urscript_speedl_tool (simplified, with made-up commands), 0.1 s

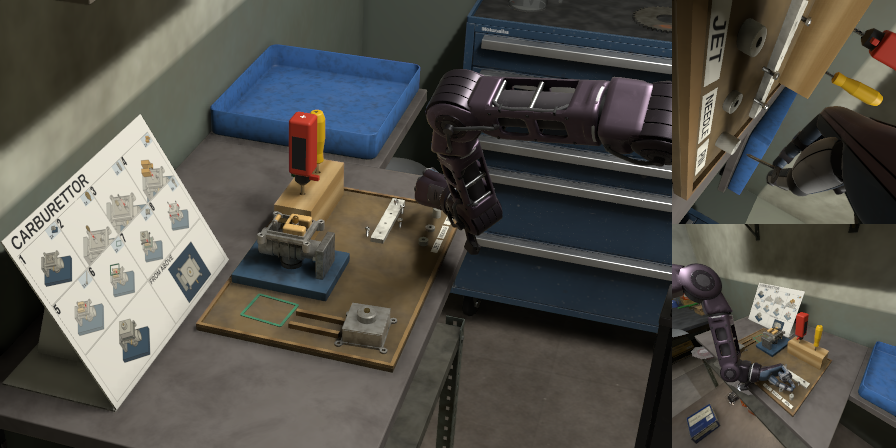R 202 1029 1791, 25 28 93, -96 0 27, 0, tips 13 33 105, 13 47 106, 5 36 56, -8 35 50, -18 34 45. Base. Camera 2002, 1 53 85, 100 -1 0

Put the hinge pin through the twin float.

speedl(in_tool([-0.013, 0.062, -0.064, -0.02, 0.48, 0.08]), a=5)
rq_move(255)
set_thumb([0.000, 0.000, 0.000])
set_index([0.000, 0.000, 0.000])
set_middle([0.000, 0.000, 0.000])
set_ring([0.000, 0.000, 0.000])
set_little([0.000, 0.000, 0.000])
set_base([0.000, 0.000, 0.00])
